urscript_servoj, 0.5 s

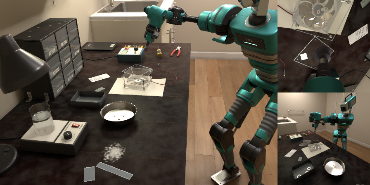R joints 101 84 -52 110 -103 92 127, 426 -375 170, 36 -15 -92, 90 -21 39, 40. Torso joints 323. Camera 1144 659 625, -47 -74 -48, -82 56 -5
servoj([1.7606, 1.4670, -0.9010, 1.9171, -1.7985, 1.5979, 2.2153])
rq_move(0)
set_torso([0.323])

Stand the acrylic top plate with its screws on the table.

servoj([1.7160, 1.2343, -0.9596, 1.5741, -1.7906, 1.6932, 2.0852])
rq_move(255)
